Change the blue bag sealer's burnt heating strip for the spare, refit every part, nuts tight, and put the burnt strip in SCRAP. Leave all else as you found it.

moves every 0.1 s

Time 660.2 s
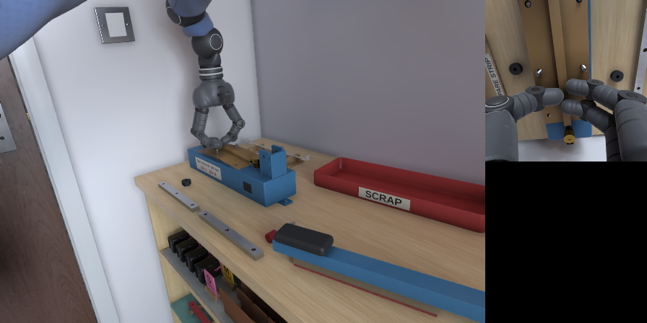C520 R476564457499600501411499455000t500485659i515509661m485504658e506442355

R499505500
R498505500t500505497i500494497m500499500
Rt500503498i500497498m500503501
Rt500499499i500504499m500510502
Rt500495500i500509499m500514502
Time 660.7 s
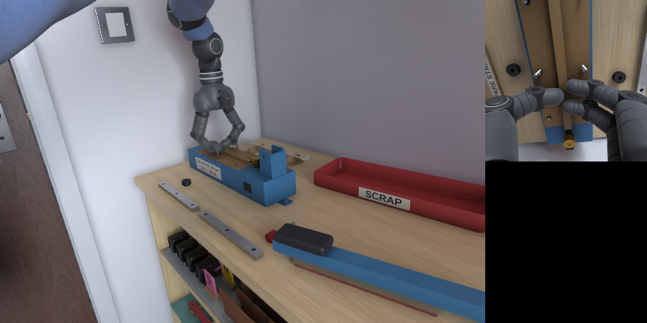C520 R475566457499600501411499455003t500485658i515510660m485509659e506444356

Ri500510499m500512501
Rt500495500i500507500
Rt500496500i500503500
R500499500t500496501
Rt500496501
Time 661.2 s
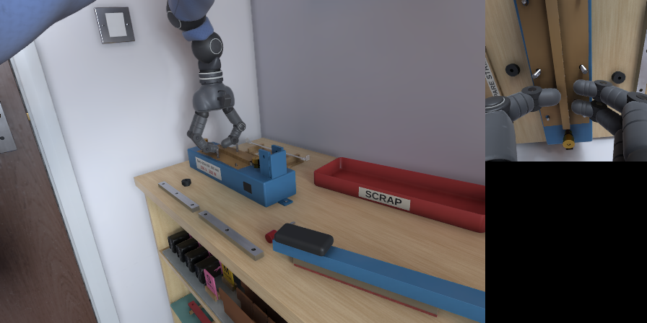C520 R475566457499600501411499455015t500481657i515519660m485519660e506444356

Rt500496502
Rt500496502
hold
Rt500496502
R500498501t500496503
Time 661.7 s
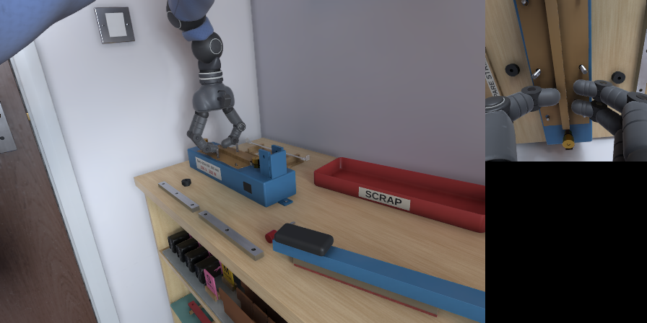C520 R475566457499600501411499455016t500481657i515519660m485519660e506444356

R499499503
R498499506
R497499506t500496502
R496499506t500496502
Rt500501500
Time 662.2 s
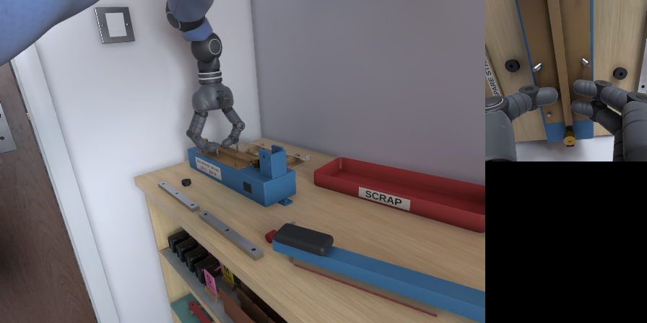C520 R474566459499600501411499455019t500477660i515519660m485519660e505444358

R498499501t500503499
hold
Rt500502499
R499499500500499499500
R501500499499495499500
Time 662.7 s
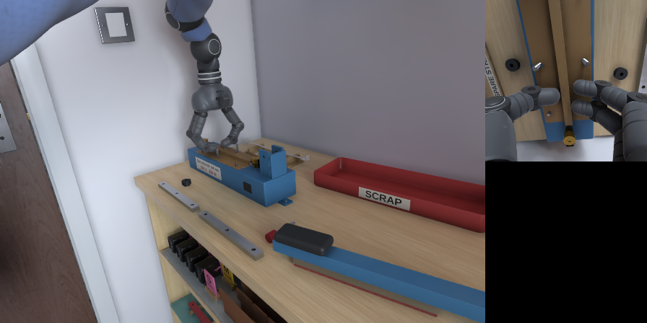C520 R474566459500600501412500453016t500480659i515519660m485519660e505444358

R502501497499492500500
R503501496500490500500e499497499
R503501496500490499500
R501500498
R499501499
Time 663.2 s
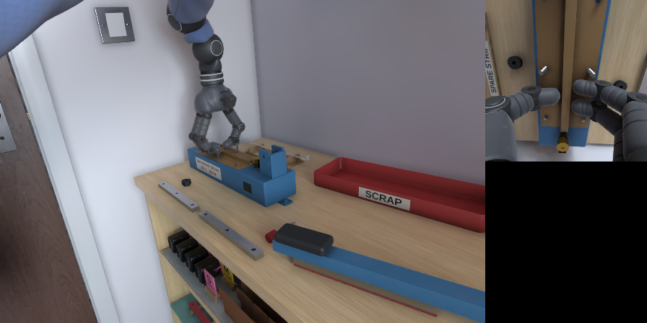C520 R476567458500600500419500441016t500480659i515519660m485519660e504442357

hold
Rt500505500i500495500m500495500
hold
Ri500495500m500495500
Rt500504500i500495500m500495500
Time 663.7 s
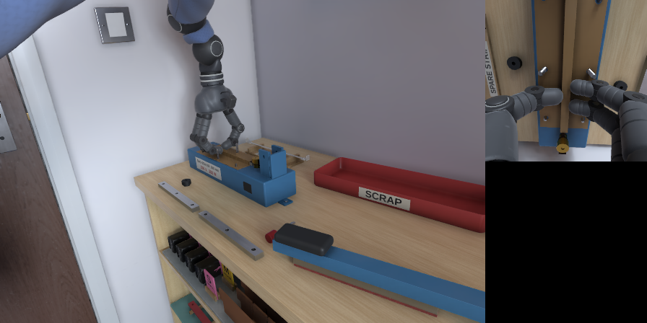C520 R476568457500600500419500441008t500484659i515514660m485514660e504442357

Rt500499500i500499500m500499500
Rt500501498i500499499m500499499
Rt500502497i500499498m500498498
hold
R499498500501499501500t500503499i500498499m500497499
R499497500502499502500
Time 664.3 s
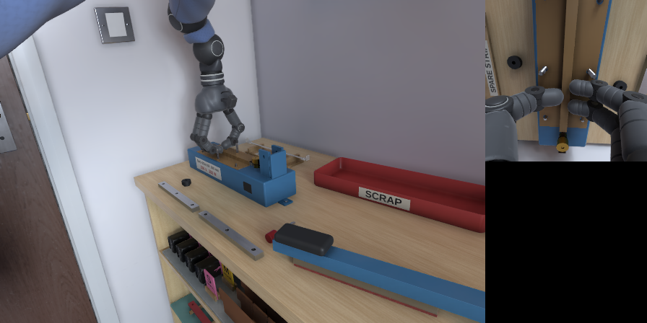C520 R476567457499600501419500441006t500485658i515513659m485513660e505442357

R499495499504500503500i500498500
R499492499507500505500
R501491498509500506500t500503498i500497499
R502492498509500506500t500504498m500497498
R500492499508500505500i500496499m500496498
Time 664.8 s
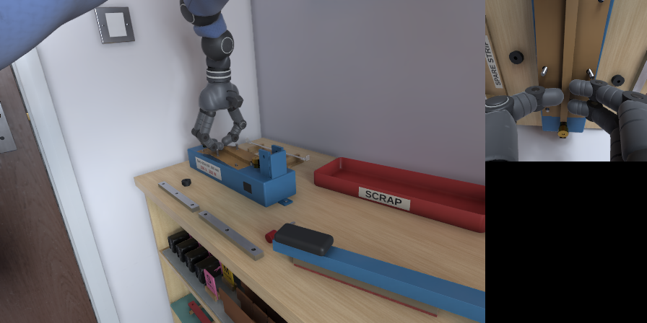C520 R477564457489598514419500441005t500485658i515513659m485513660e515446345

R498495499
R498496500t500505498
R499496501498500499500
R500496501496500498500
R498497500495500497500
